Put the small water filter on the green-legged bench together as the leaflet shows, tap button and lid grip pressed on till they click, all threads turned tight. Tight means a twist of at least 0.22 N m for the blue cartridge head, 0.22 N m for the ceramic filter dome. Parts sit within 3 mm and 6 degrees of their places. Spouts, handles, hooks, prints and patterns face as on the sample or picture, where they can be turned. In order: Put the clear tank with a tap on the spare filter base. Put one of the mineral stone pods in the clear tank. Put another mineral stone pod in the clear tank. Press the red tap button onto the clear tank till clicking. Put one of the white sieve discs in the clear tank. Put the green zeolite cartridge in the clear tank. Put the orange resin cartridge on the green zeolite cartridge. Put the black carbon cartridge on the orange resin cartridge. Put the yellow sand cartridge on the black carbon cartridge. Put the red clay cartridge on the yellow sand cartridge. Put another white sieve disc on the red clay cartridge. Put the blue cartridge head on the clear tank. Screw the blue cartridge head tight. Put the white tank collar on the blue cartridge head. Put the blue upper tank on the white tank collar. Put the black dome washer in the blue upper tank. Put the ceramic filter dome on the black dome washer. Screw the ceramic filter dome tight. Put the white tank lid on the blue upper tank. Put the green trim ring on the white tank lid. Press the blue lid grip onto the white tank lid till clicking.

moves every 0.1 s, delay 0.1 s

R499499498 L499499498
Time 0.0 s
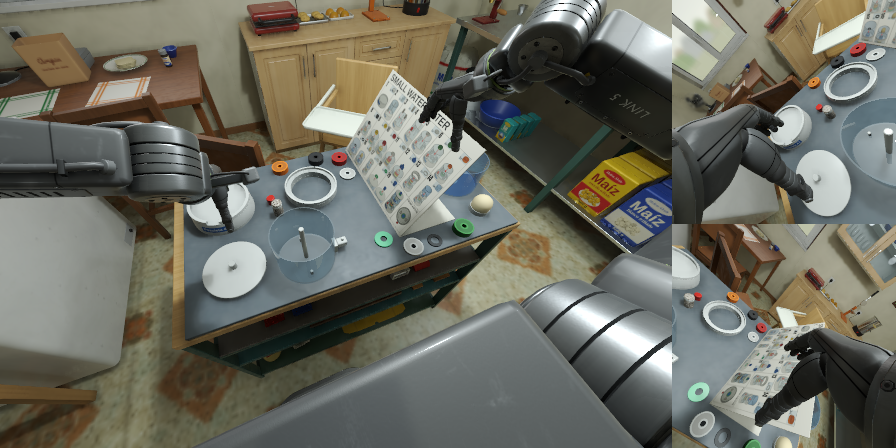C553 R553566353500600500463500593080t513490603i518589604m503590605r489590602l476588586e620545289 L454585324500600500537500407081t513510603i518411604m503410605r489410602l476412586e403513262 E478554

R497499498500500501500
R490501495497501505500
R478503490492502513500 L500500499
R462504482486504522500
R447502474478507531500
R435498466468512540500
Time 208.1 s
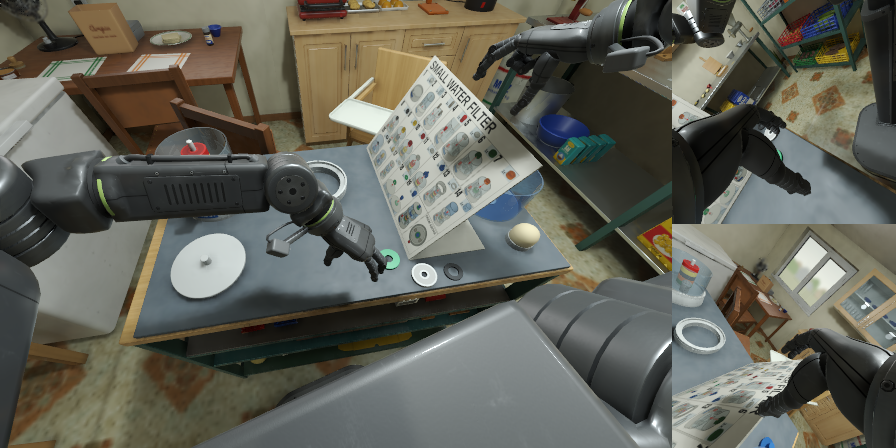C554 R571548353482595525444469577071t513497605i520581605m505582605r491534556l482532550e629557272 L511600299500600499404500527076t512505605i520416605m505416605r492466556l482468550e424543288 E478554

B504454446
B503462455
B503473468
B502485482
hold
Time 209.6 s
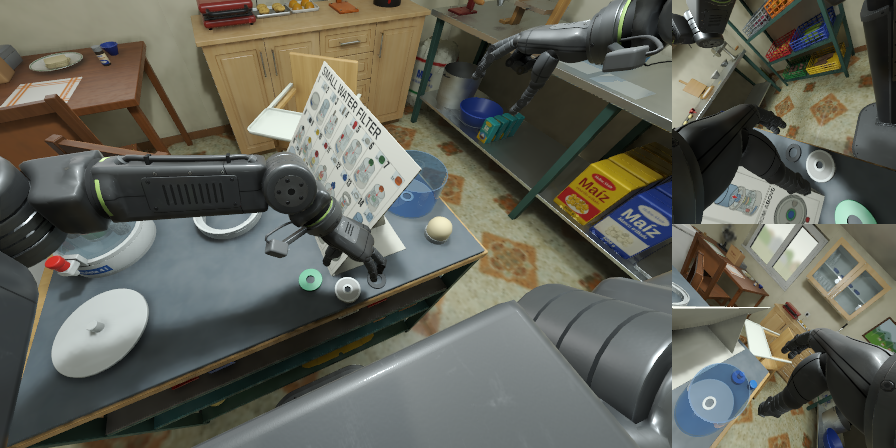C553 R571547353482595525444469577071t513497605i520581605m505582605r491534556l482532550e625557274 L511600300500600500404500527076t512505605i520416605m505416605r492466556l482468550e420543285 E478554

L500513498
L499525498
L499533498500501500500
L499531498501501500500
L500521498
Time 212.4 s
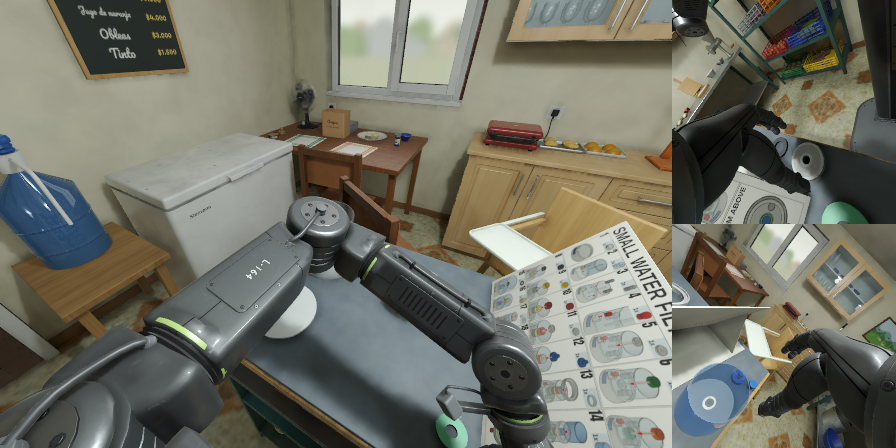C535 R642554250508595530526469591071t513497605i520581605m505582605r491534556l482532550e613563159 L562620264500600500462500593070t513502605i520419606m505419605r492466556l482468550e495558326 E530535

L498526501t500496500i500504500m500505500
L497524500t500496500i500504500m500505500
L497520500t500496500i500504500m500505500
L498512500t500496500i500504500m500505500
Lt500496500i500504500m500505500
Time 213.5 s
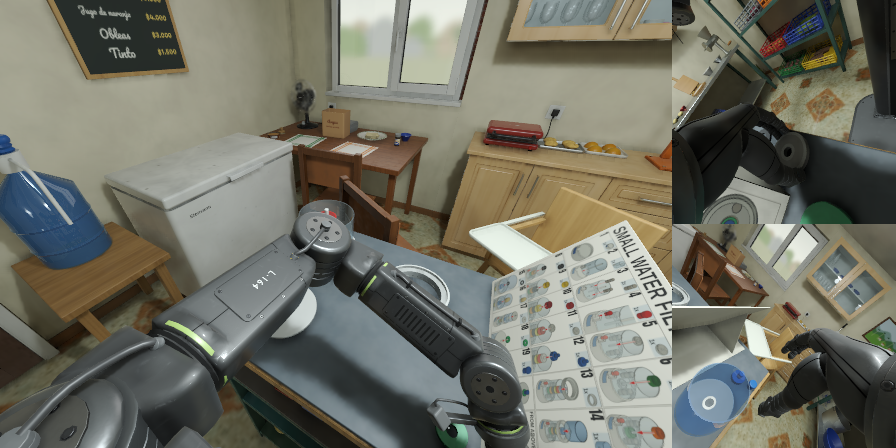C535 R642554250508595530526469591071t513497605i520581605m505582605r491534556l482532550e613563159 L562631264500600500462500593050t512493605i520432606m505430605r492466556l482468550e496565325 E530535

Lt501481498i499506499m500507498l500500498
Lt501481497i499508499m500509498r500500497
Lt501481497i499510499m500511498l501500498
Lr500500498l501500498
Li499510499r500500498
L498498500r499500498l500500498
L496488505500498500500
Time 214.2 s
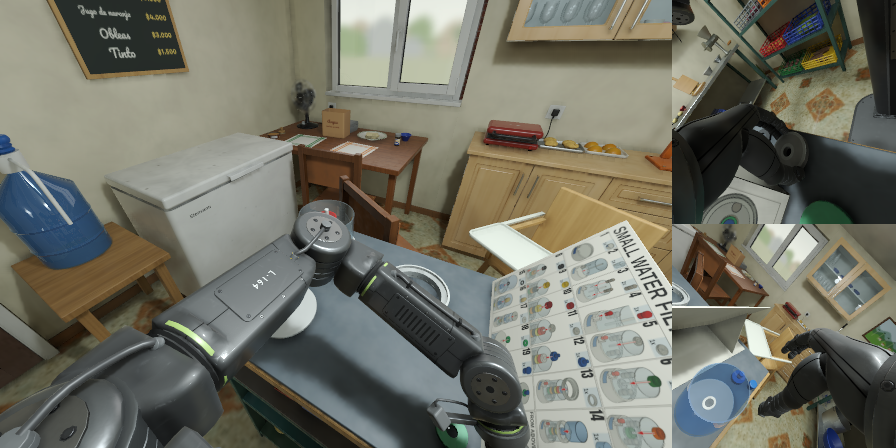C535 R642554250508595530526469591071t513497605i520581605m505582605r491534556l482532550e613563159 L561631264500600500462500593046t513490604i520432605m505431605r492466552l483467547e496564325 E530535

L492477513500496500500r500500498l500500498e487483508
L485466528500491500500e471473515
L478460542500486500500
L473456553500482500500r500499498l500499499
L470454558500481500500
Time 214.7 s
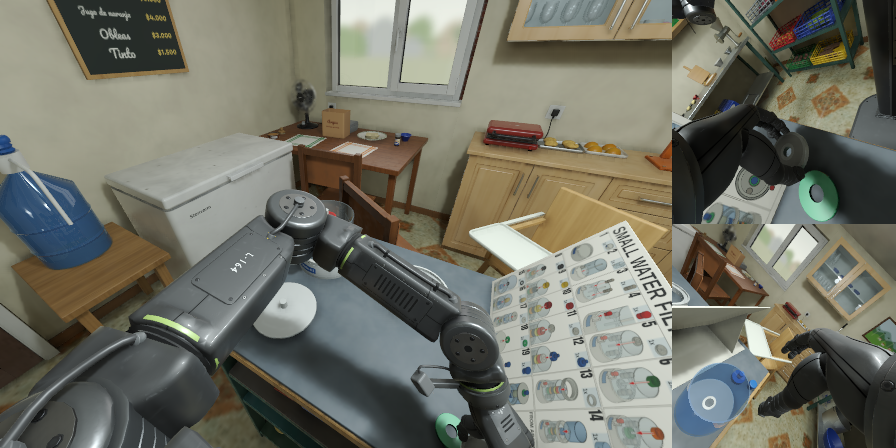C535 R642554250508595530526469591071t513497605i520581605m505582605r491534556l482532550e613563159 L556619275500600500451500587046t513490604i520432605m505431605r492466549l482467544e486557329 E530535

L469454560500481500500e437473509
L469454561500480501500
L469454561500480501500
L469455562500480501500r499499499l500499499
L467458563500479500500e448485492
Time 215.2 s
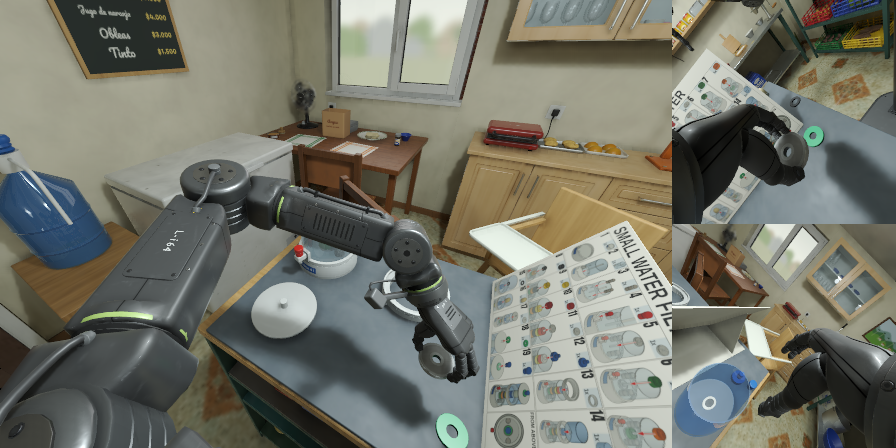C535 R642554250508595530526469591071t513497605i520581605m505582605r491534556l482532550e613563159 L544599302500600500428500569046t513490604i520432605m505431605r492465548l482466544e459546333 E530535

L467460565500479500500
L466464567500479500500
L465467568500479501500
L465471569500479501500e472495490
L464475571500480501500e478494491
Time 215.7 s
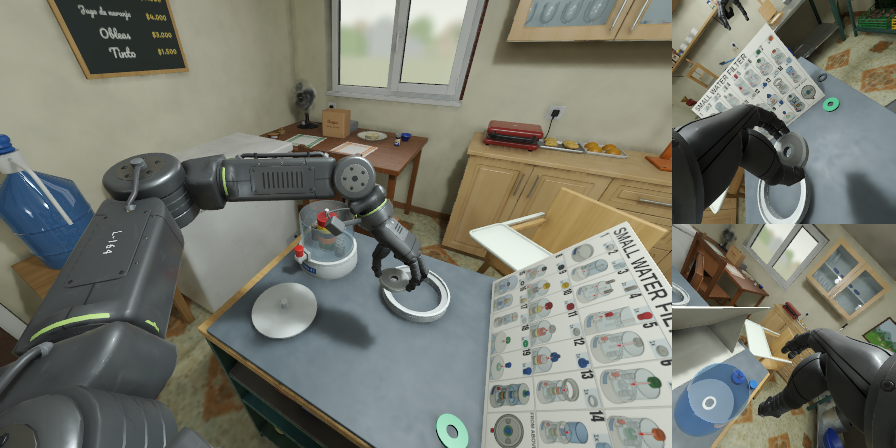C535 R642554250508595530526469591071t513497605i520581605m505582605r491534556l482532550e613564159 L530583330500600499410501543046t513490604i520432605m505431605r491464547l482465543e438542329 E530535

L464479572501480500500
L463483573501480500500
L463488573501480501500
L462492573501480501500
L462494574501480501500e508499503
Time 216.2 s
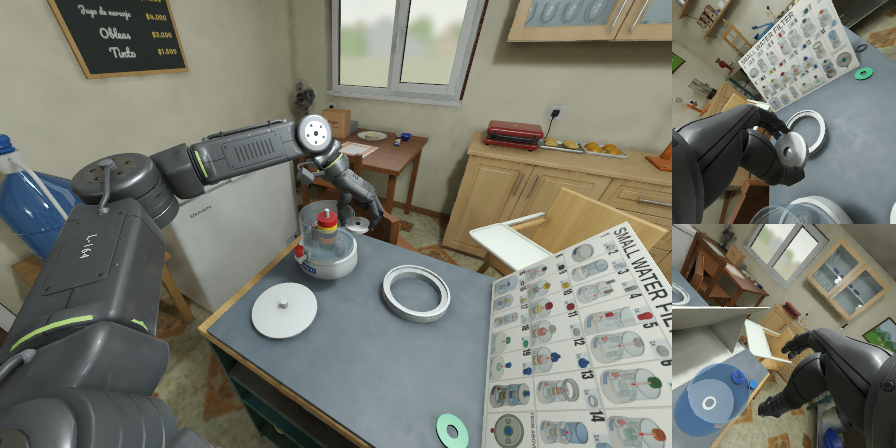C535 R642554250508595530526469591071t513497605i520581605m505582605r491534556l482532550e613564159 L513575365500600499401500511046t513490604i520432605m505431605r491464547l482465543e431541327 E530535

L463497573501479501500e513497504
L466506567501478501500
L471517557501479501500
L479525538501482500500
L488527521501487500500
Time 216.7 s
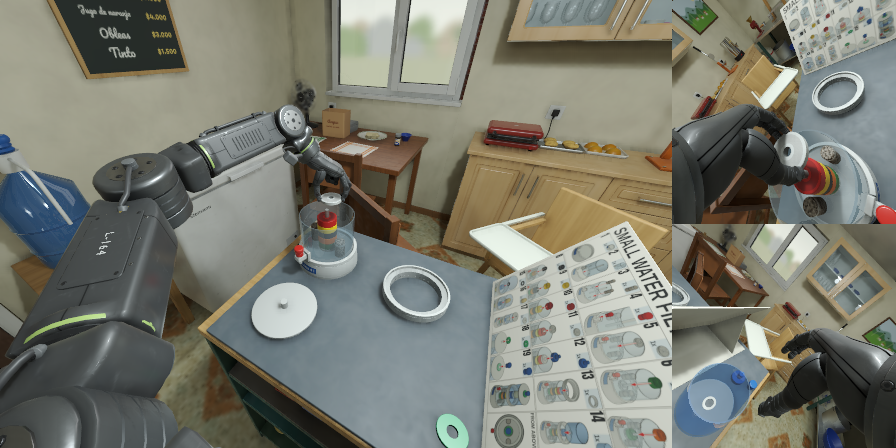C535 R642554250508595530526469591071t513497605i520581605m505582605r491534556l482532550e613564159 L500579392500600499402500481046t513490604i520432605m505431605r491464547l482465543e436543329 E530535

L494519508
L498510502
hold
hold
hold
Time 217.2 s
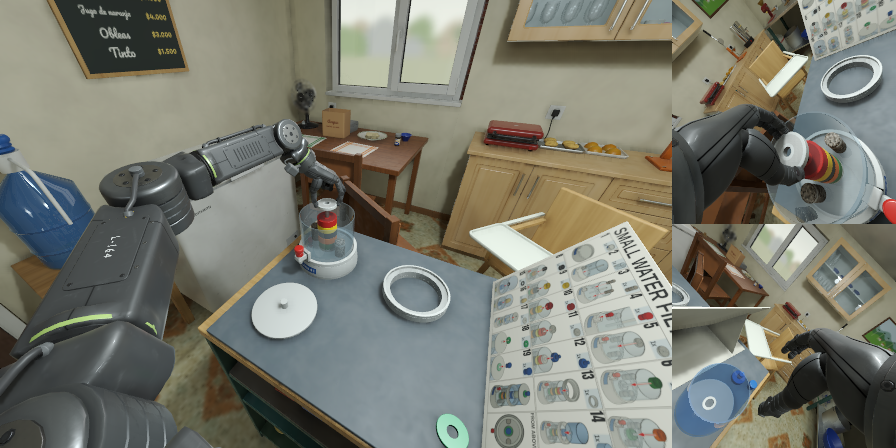C535 R642554250508595530526469591071t513497605i520581605m505582605r491534556l482532550e613564159 L499584394500600500403500475046t513490604i520432605m505431605r491464547l482465543e436545329 E530535

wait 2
L499500498t500481497
L499503498
L498505497
L498506497
L499506497
L499506498
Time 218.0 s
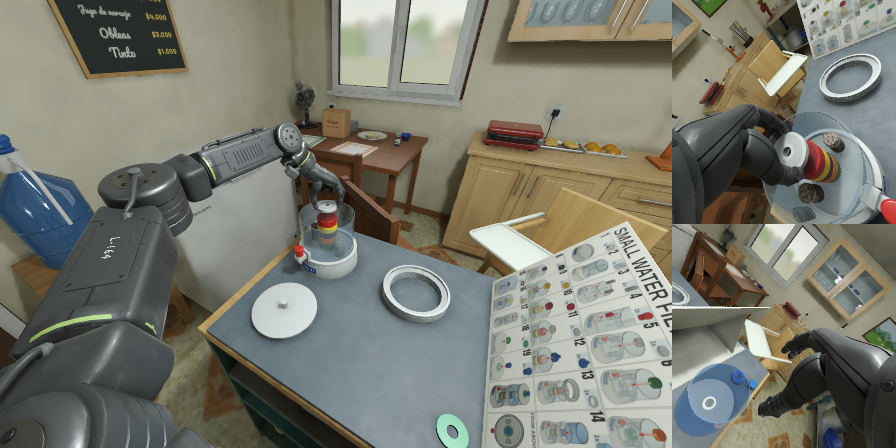C535 R642554250508595530526469591071t513497605i520581605m505582605r491534556l482532550e613564159 L498586394500600500403500475046t512490604i520432605m505431605r491464547l482465543e435546329 E530535

L499506498
L499506499
hold
hold
hold
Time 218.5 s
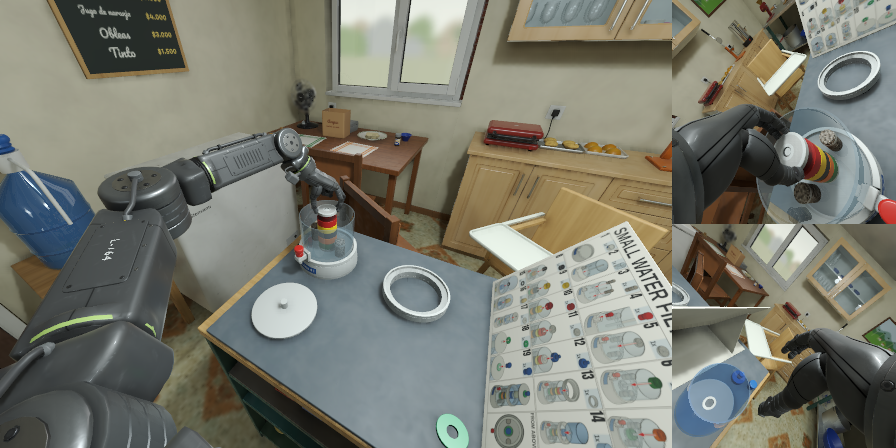C535 R642554250508595530526469591071t513497605i520581605m505582605r491534556l482532550e613564159 L499588393500600500403500475046t512490604i520432605m505431605r491464547l482465543e434547329 E530535

hold
L499507499
L499512499
L499511499
hold
hold
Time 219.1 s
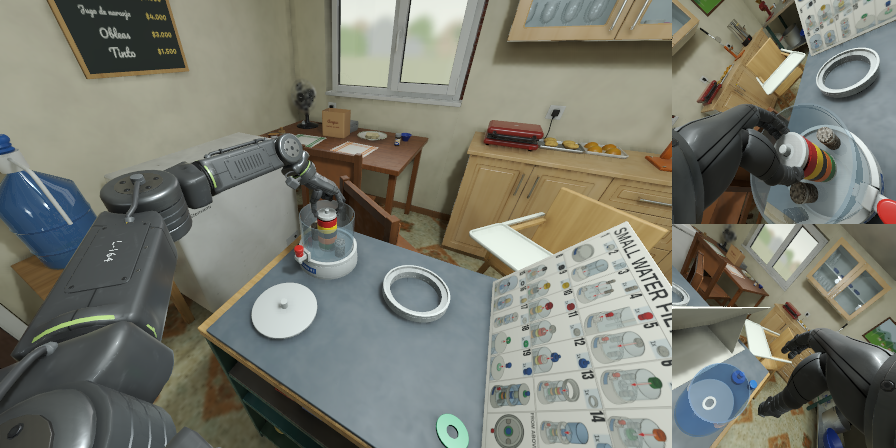C535 R642554250508595530526469591071t513497605i520581605m505582605r491534556l482532550e613564159 L498592393500600500403500475046t512490604i520432605m505431605r491464547l482465543e434548329 E530535

L499500499
hold
R499501498500501500500t500498500i500502500m500502500 Lt501486499i499507500m500508499
R500511494502505499500 Lt500495500i500502500m500503500
R501525488505510498500t500498500 L500500499t500501500i500499500m500499500
R502543480509517496500 Lt500501500i500499500
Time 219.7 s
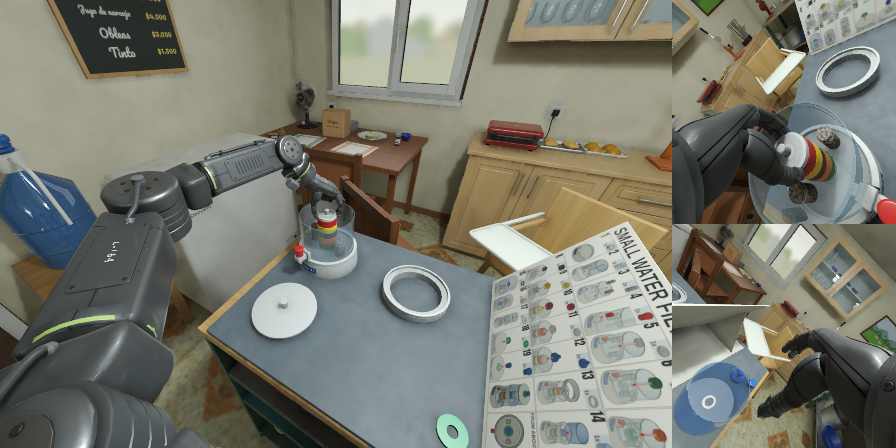C535 R642556249510595531529468590075t512495605i520583605m505583605r491534556l482532550e613564158 L498592393500600500403500475048t512491605i520432605m505431605r491464547l482465543e434548328 E530535

R503556473512523495500e450546465 L499497499t500501500i500498500m500498500
R503566469512526493500e438552466 L499487499t500502500i500498500m500498500
R502567468512525492500e433552474 L498477497500498499500t500505500i500494500m500494500r500501501l500500501
R501548471510521493500 L491474485502494496500t500510500i500489500m500489500r500501504l501502502e476488489
R501519474507516494500e460519488 L482477470503490493500m500491500r500501503l500502504
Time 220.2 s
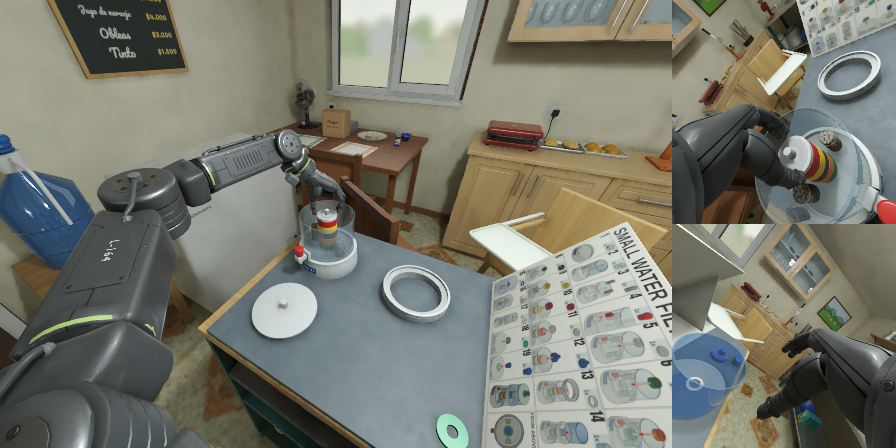C535 R645582238531587539553450569076t512495605i520583605m505584605r491534556l482532550e591584144 L498587393501600500404501474057t512496605i520426605m505426605r491465548l482465543e434547329 E530535

R501478482502507498500e493487490 L472488454504488491500r500501506l500501503
R501446491498498501500e522468496 L467499442504487489500
R502427498496492503500e541460505 L465507436504487488500l501500501
R506421502496490504500e549461515 L466511436504486488500r500500502l501500501
R520427507495488504500e554459525 L471521445504487489500l501500501
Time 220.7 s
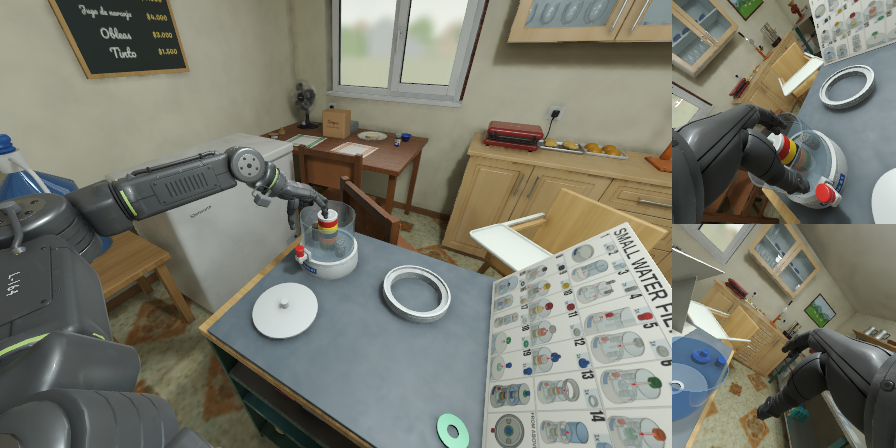C535 R646567233533586539555449566076t512495605i520583605m505584605r491534556l482532550e589581142 L486585372514599508412517456072t512503604i520419605m505418605r491466554l482467547e408549312 E530535

R537439513494487504500e554458532 L478529457505487490500l500500501
R555462520494487503500e550459538 L487532473504490492500l500500501
R568484525495488503500 L494528486503493495500l500500501
R575500527495489502500 L498518495l500500501
R577507528495490502500 L499509498500499499500l500500502
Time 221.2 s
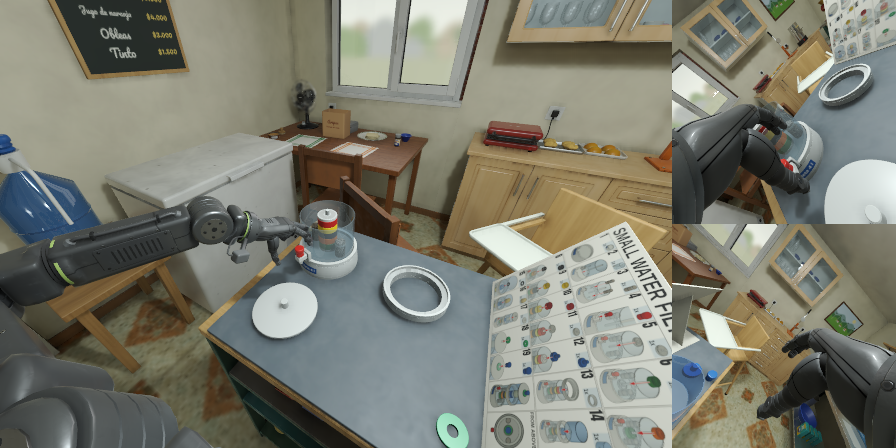C535 R666548240519591537544459580076t512495605i520583605m505584605r491534556l482532550e611563155 L479596359524595518423530444072t512503604i520419605m505418605r491466555l482467549e393559292 E530535

R575511533494489501500
R568513540493488501500
R546515553492486501500
R520516564491485501500 Ll501500500
R489515567491485500500
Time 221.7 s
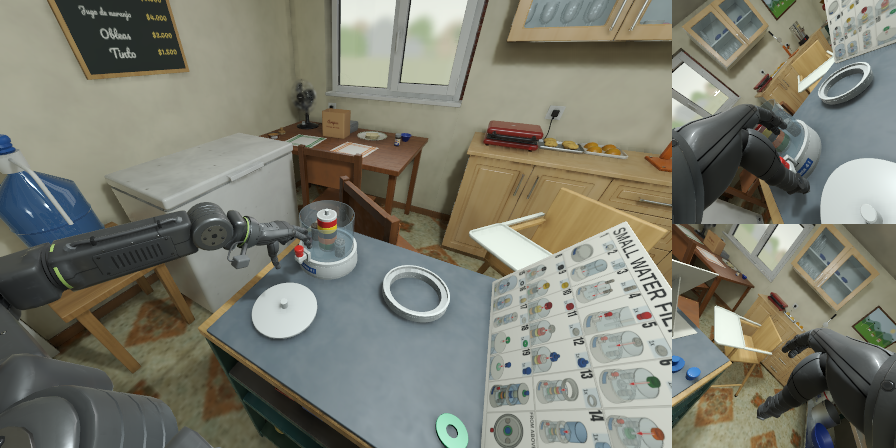C535 R693553258508595530528469591076t512495605i520583605m505584605r491534556l482532550e625546184 L479598358524595518423530444072t512503604i520419605m505418605r491466555l482467550e392559291 E530535

R465513563491487500500e502491535
R449511557493488500500e500495515
R441510553494489500500
R439514551494489500500
R441521549494489500500
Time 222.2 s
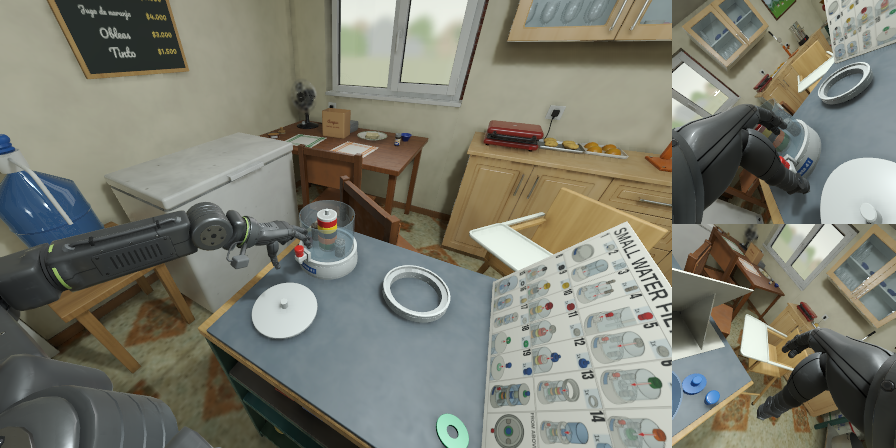C535 R676558284502598520509480598076t512495605i520583605m505584605r491534556l482532550e627541200 L479598358525595518423530444072t512503604i520419605m505418605r491466555l482467550e392559291 E530535

R451538541493489500500
R462555531493488500500e502510518
R477569517494488500500
R489577507494489500500
R497581501494489500500
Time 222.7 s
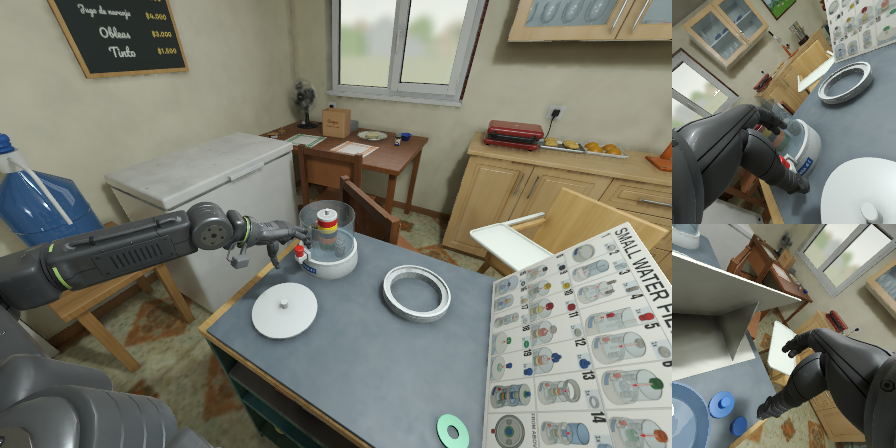C535 R659579299500600510491490599076t512495605i520583605m505584605r491534556l482532550e628544207 L479598358525595518423530444072t512503604i520419605m505418605r491466555l482467550e392559291 E530535

R499580500494490500500
R499574500495491499500e500524519
R499564500496492499500
R499548499497494499500
R500534498498496499500
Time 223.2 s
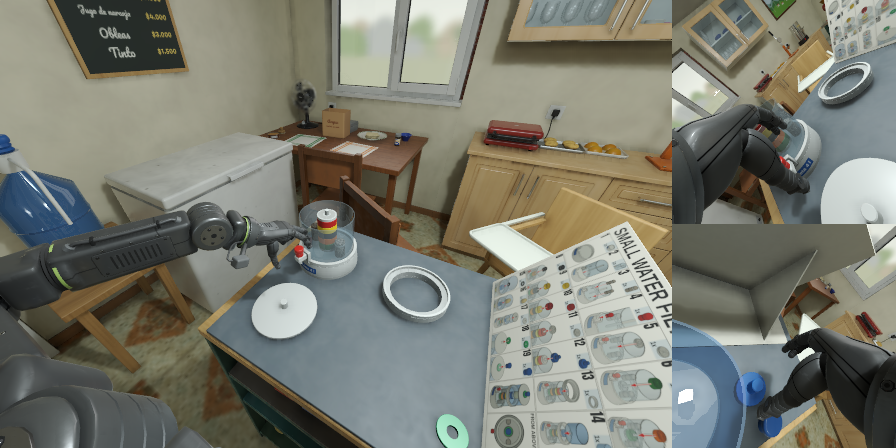C535 R658612300499600502477498597076t512495605i520583605m505584605r491534556l482532550e628556214 L479598358525595518423530444072t512503604i520419605m505418605r491466555l482467550e392559291 E530535

R500518498
R500508499
hold
hold
hold
hold
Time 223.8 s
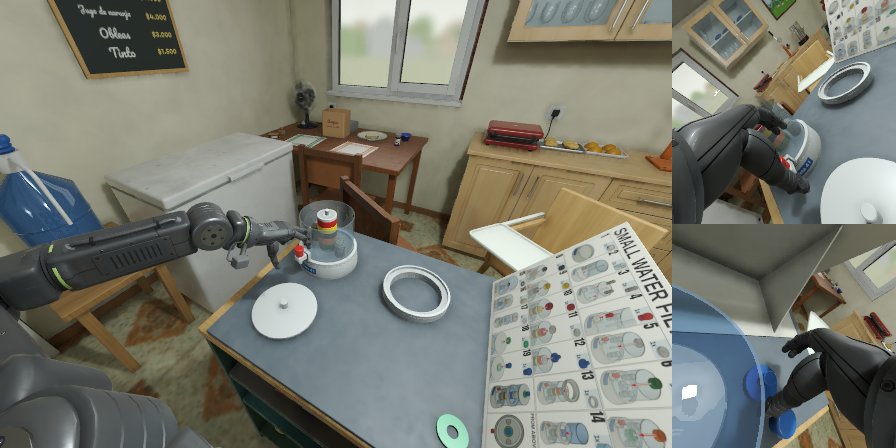C535 R658619300500600500475500597076t512495605i520583605m505584605r491534556l482532550e628560217 L479598358525595518423530444072t512503604i520419605m505418605r491466555l482467550e392559291 E530535

hold
R500499499 L500499499
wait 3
R500507499t500505500i500494500m500495500
R500515499500499500500
R499523499i500495500m500495500
R499526499t500504500i500495500m500495500
R499524499t500504500i500494500m500495500
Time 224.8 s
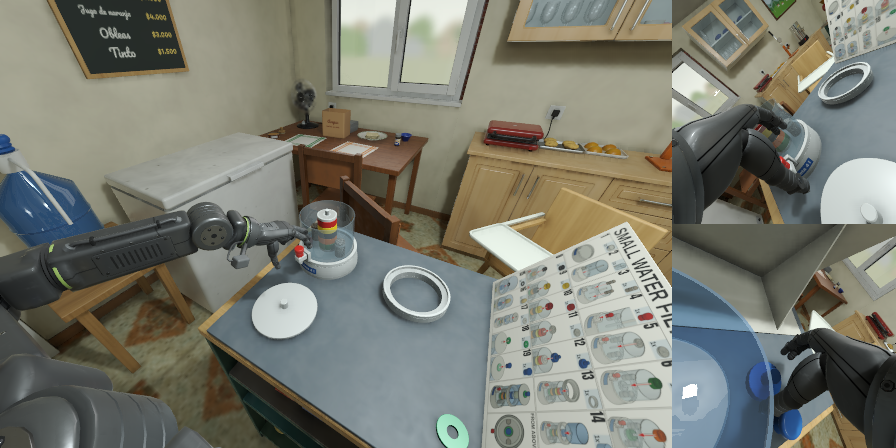C535 R659623300500600500474500597066t513500605i520578605m505579605r491534556l482532550e627562218 L479598358525595518423530444072t512503604i520419605m505418605r491466555l482467550e392559291 E530535

R499520499t500504500m500495500 L500499498
R500512500500500500500t500504500i500495500m500495500
Rt500504500i500495500m500495500
Rt500504500i500495500m500495500
Rt500504500i500495500m500495500
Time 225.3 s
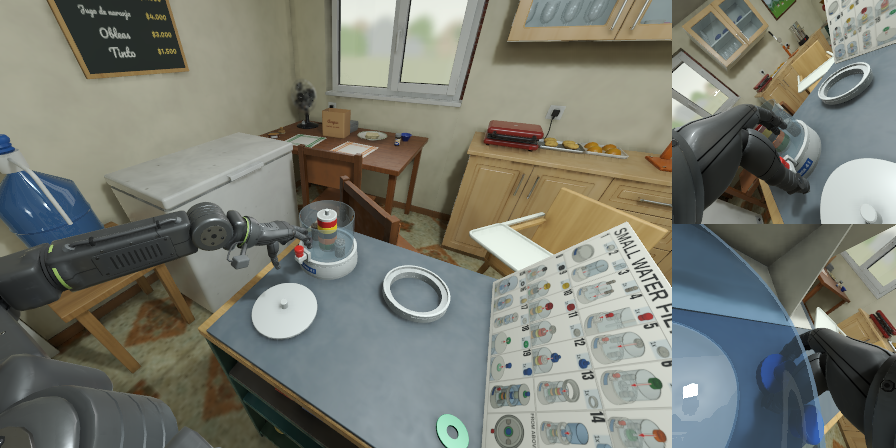C535 R659631300500600500474500596053t513505605i520570605m505571605r491534556l482532550e626566220 L479598358525595518423530444072t512503604i520419605m505418605r491466555l482467550e392559291 E530535

Rt500499500i501500500m500495500
Rt500510500i500496500r500500499l500500499
Rt501523497i499490499m500492498r500500497l501500498
Rt502533494i498485498m500488497
Rm500487497l501501498
R499499499t503531493i498482497m500484496r500500498l501500498
Rr500500498
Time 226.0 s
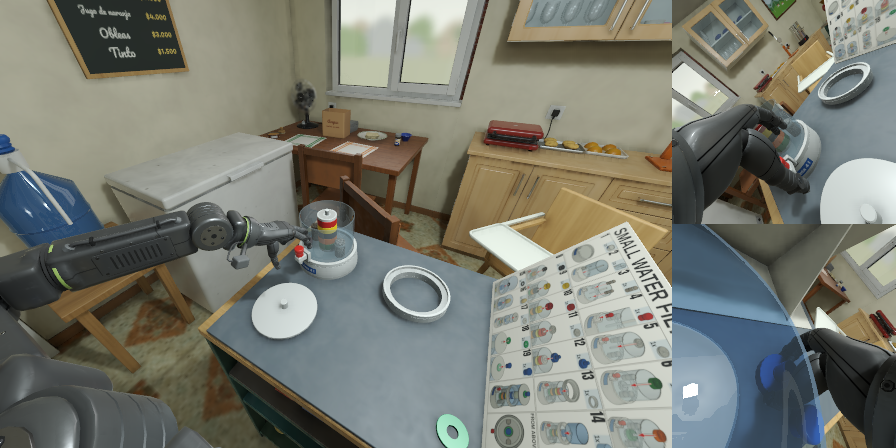C535 R658631300500600500474500596046t512509605i520567605m505568605r492534553l483533547e626566220 L479598358525595518423530444072t512503604i520419605m505418605r491466555l482467550e392559291 E530535

Rr500500498l500500498
hold
R499497499t502531493r500500498l500500498
R499486499
R500471499500499500500r500501498l500501498
R500452499e504476494
R499438498500498500500e505470495
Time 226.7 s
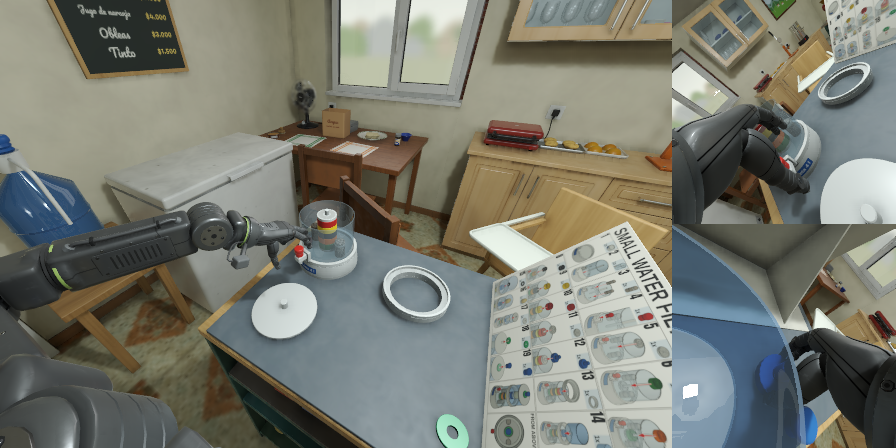C535 R658625300500600500473500596046t513508605i520567605m505567605r492534549l482533544e627562218 L479598358525595518423530444072t512503604i520419605m505418605r491466555l482467550e392559291 E530535

R499427499500497500500e502468495
R500422498500497500500r500501499l500501499e500468497
R499421499500497500500
R499420499500497500500
R496420498500497500500
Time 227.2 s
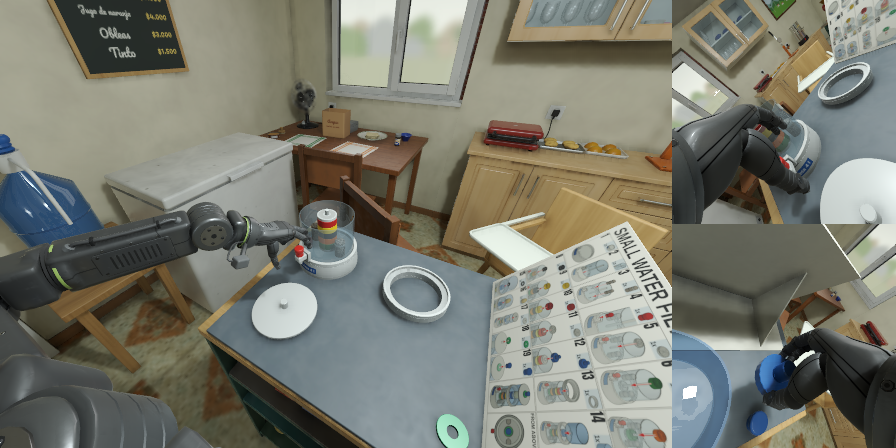C535 R659596300500600500470500595046t513508605i520567606m505567605r492535548l482535543e628551216 L479598358525595518423530444072t512503604i520419605m505418605r491466555l482467550e392559291 E530535

R490422497500496500500r500501499
R475429493500495501500e495469496
R459438489500493500500e495464483
R443452485499492500500e496470472
R433465483499491500500e498480470
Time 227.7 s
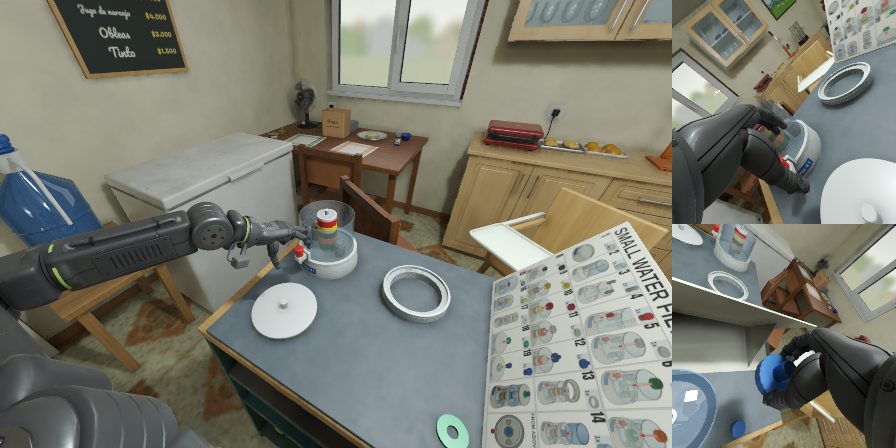C535 R651564298500600501464500593046t513508605i520567606m505567605r492536547l482535543e626537215 L479598358525595518423530444072t512503604i520419605m505418605r491466555l482467550e392559291 E530535

R427475487500490501500e498487475
R426479495500489501500i498482496m500489497e498491489
R430482514500488501500e495487512 L500500500
R436484533500486501500e491484536
R450488553499485501500e484482559
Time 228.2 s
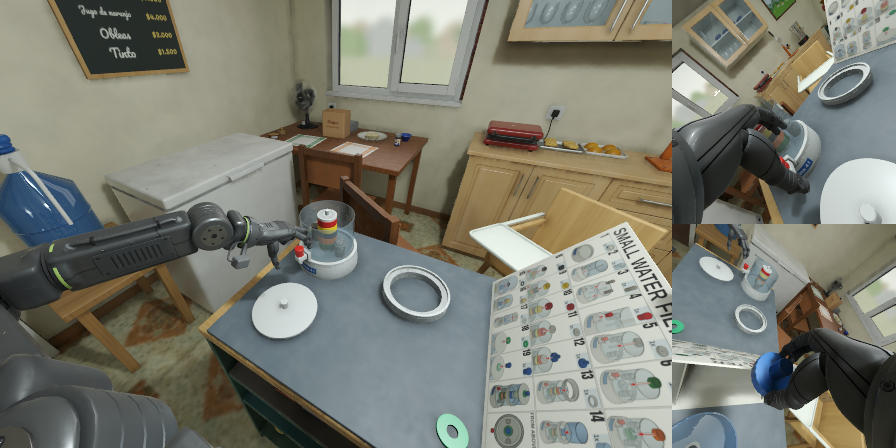C535 R621551296501600500450500587043t512509605i521567606m505564605r492536547l482535543e625530207 L479598358525595518423530444072t512503604i520419605m505418605r491466555l482467550e392559291 E530535

R465493566500484501500
R476500573500484501500
R483510573501484501500
R487531562501483501500e460512575
R490550547501482500500t504531493e463515561
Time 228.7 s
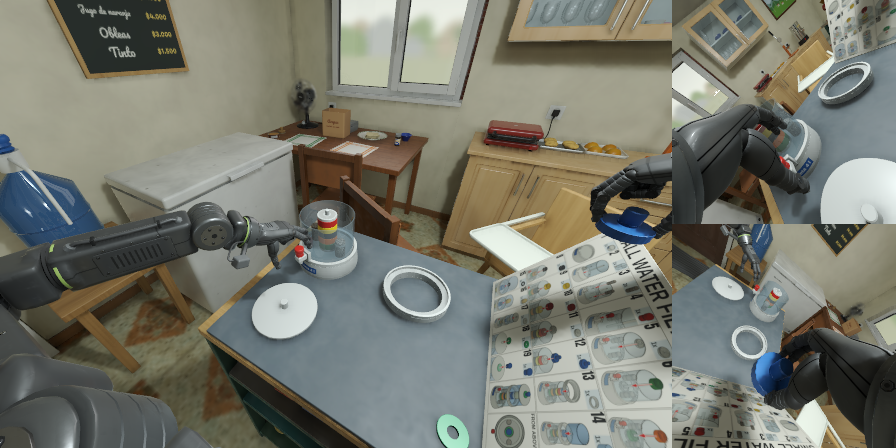C535 R606549323500600499431501572043t511509605i521567605m505564605r492536547l482535543e614526238 L479598358525595518423530444072t512503604i520419605m505418605r491466555l482467550e392559291 E530535

R495560527502482499500e477521539
R499560511502485499500e492526523
R501550502501489500500e499526511
R502537498501492500500t505530493i497480496m500493498e501520507
R501521498
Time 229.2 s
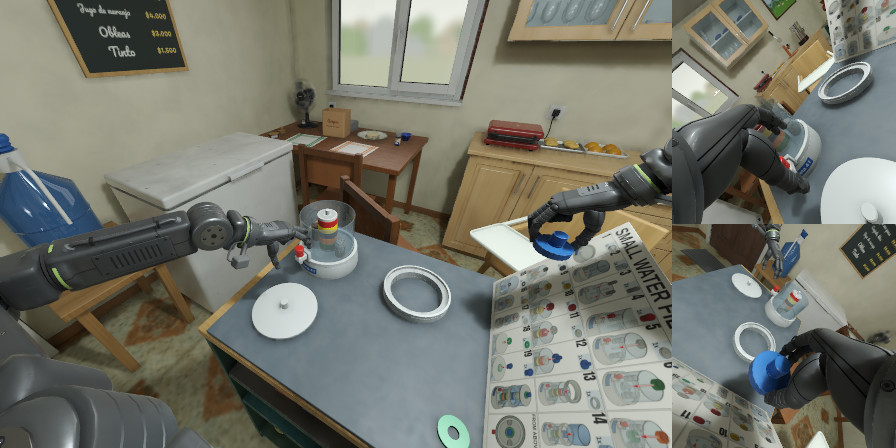C535 R604572336500600500415500553041t512510605i521568605m505561604r492536547l482535543e606534255 L479598358525595518423530444072t512503604i520419605m505418605r491466555l482467550e392559290 E530535

hold
hold
hold
hold
hold
hold
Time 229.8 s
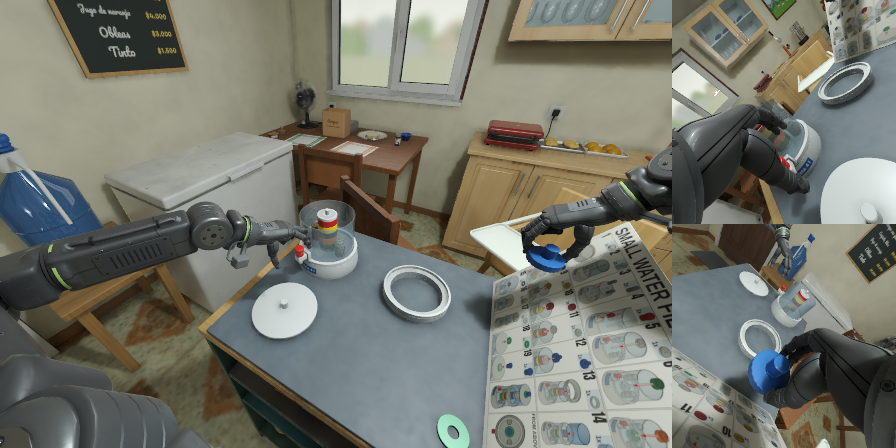C535 R604577336500600500413500550041t513510605i520568605m505561604r492536547l482535543e606537255 L479598358525595518423530444072t512503604i520419605m505418605r491466555l482467550e392559291 E530535

R500500497
hold
hold
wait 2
B500503500
B499511500
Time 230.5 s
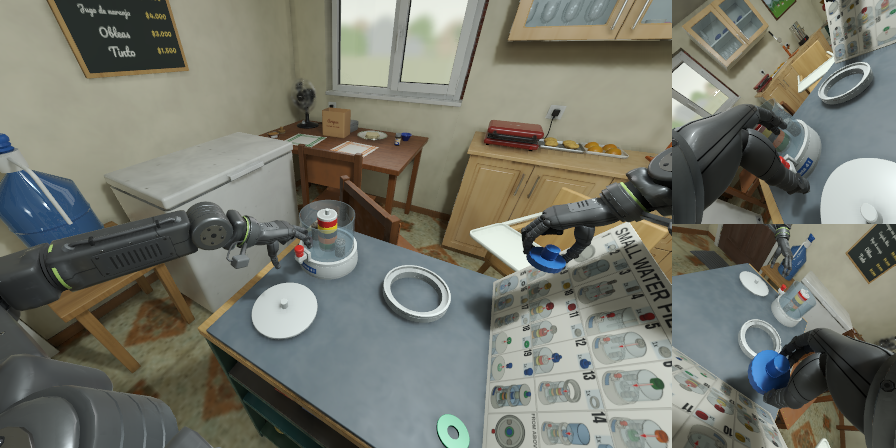C535 R604577336500600500413500550041t513510605i520568605m505561604r492536547l482535543e606537255 L479598358525595518423530444072t512503604i520419605m505418605r491466555l482467550e392559291 E530535

Rt502530493m500495499 B497522500
B496534500
B495544500
B495551500
R498499500 B494556500
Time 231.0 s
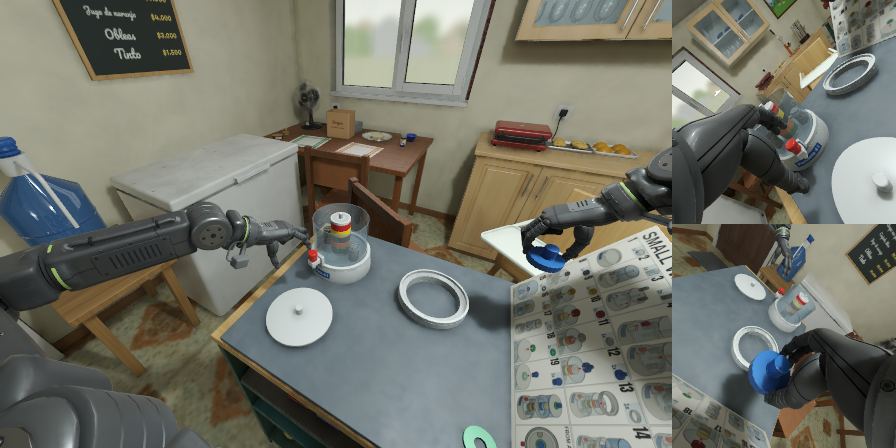C535 R603577336500600501413500550041t511511605i520568605m504561604r492536547l482535543e603537257 L479597358525595518423530444072t512503604i520419605m505418605r491466555l482467550e389559292 E530535

B494558500
B494557500
B494554500
B495549500
B496541500
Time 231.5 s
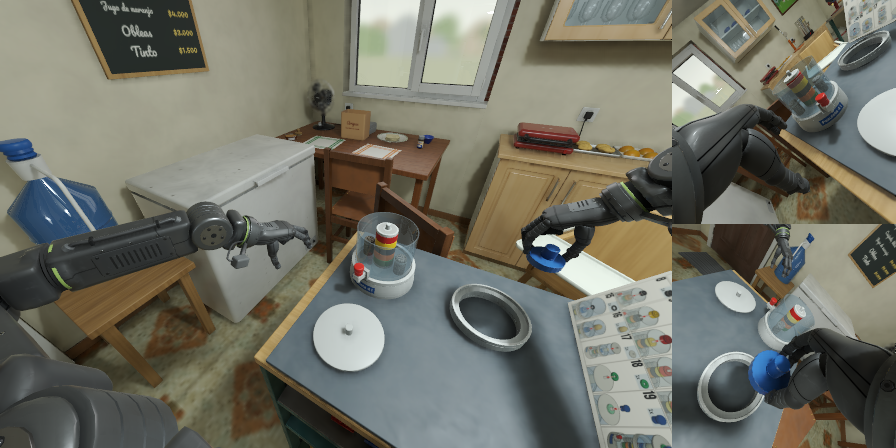C535 R604577336500600500413500550041t511511605i520568605m504561604r492536547l482535543e607537255 L479598358525595518423531444072t512503604i520419605m505418605r491466555l482467550e393559290 E530535

B497531500
B498520500
B499509500
Rt505529493 B500507500
B501514501
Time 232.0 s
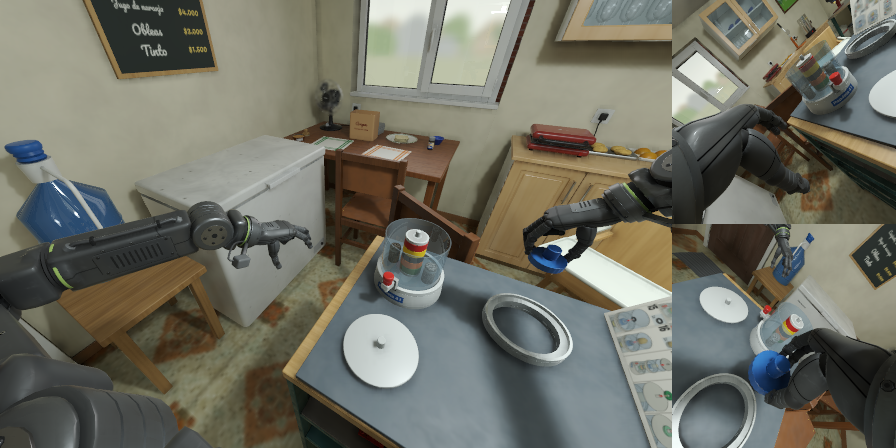C535 R605577335500600500413500550041t511511605i520568605m504561604r492536547l482535543e608537254 L480598357525595518423531444072t512503604i520419605m505418605r491466555l482467550e393559290 E530535

B502527500
B502538500
B502547500
B503553501
B504557501
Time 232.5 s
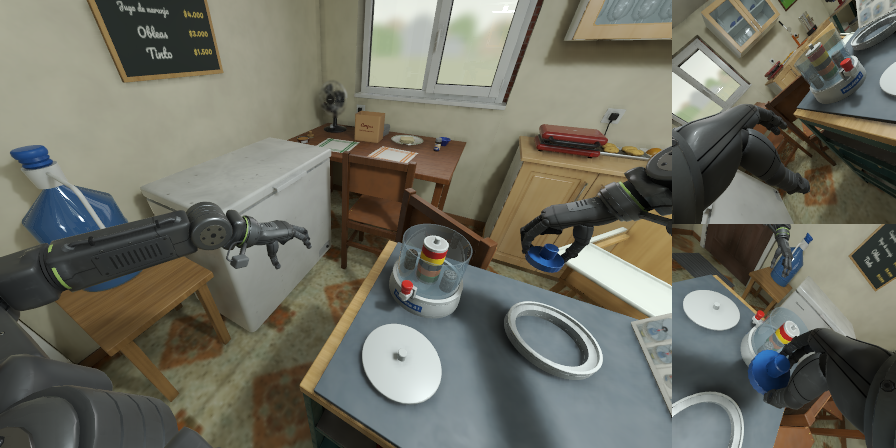C535 R603577336500600500413500550041t513511605i520568605m504561604r492536547l482535543e606537255 L479598358525595518423530444072t512503604i520419605m505418605r491466555l482467550e392559291 E530535

B504557500
B503556500
B503552501
B503545501
B503537500
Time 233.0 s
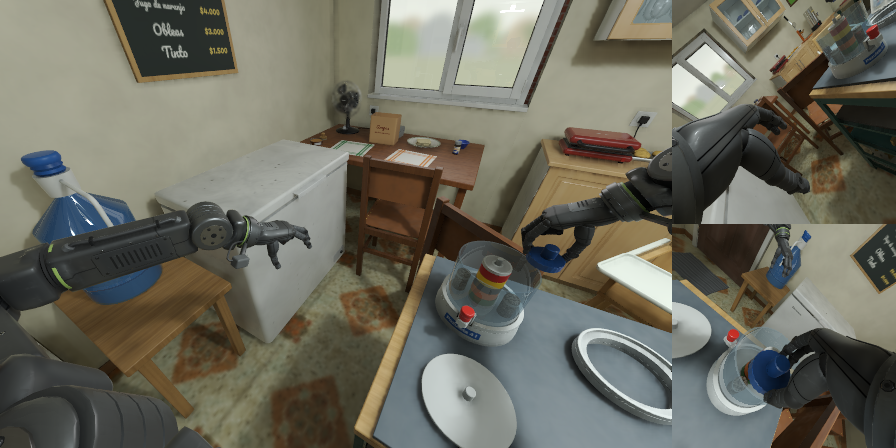C535 R604577336500600500413500550041t513511605i520568605m504561604r492536547l482535543e607537255 L479598358525595518423530444072t512503604i520419605m505418605r491466555l482467550e393559290 E530535

B502527500
B501515500
Rt502529493i498479495m501495499
R502499496
hold
